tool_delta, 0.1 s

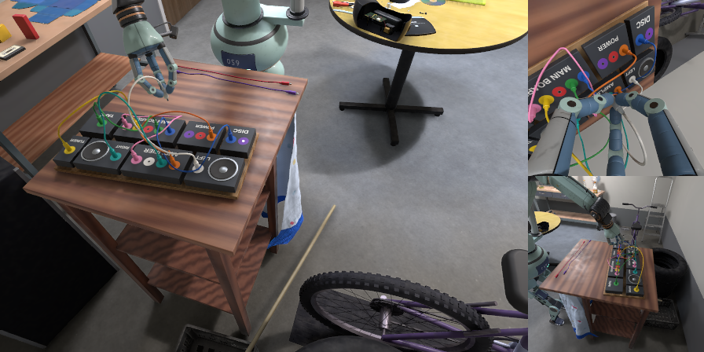R -259 438 635, 29 85 -45, 31 -52 -79, 8, tips 0 -12 144, 8 3 145, -13 7 146. Base. Camera 1478, -4 77 63, 100 5 0

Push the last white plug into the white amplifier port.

R483520507489503490492t500500499i492499496m510497496 B500500500
